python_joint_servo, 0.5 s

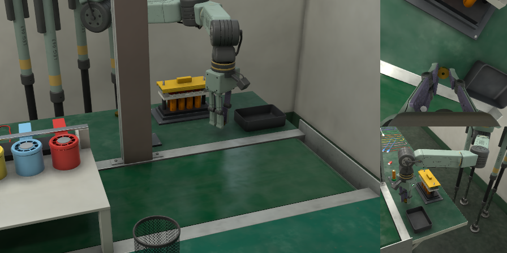R joints -30 98 90 68 83 94 -39, 855 -50 41, 0 0 -100, -1 100 0, 23. Torso joints 547. Camera 1673 -971 633, -64 63 -45, 70 72 1
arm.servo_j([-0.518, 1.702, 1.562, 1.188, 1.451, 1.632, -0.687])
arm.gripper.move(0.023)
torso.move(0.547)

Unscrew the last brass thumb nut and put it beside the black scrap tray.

arm.servo_j([-0.521, 1.673, 1.579, 1.198, 1.476, 1.601, -0.525])
arm.gripper.move(0.016)
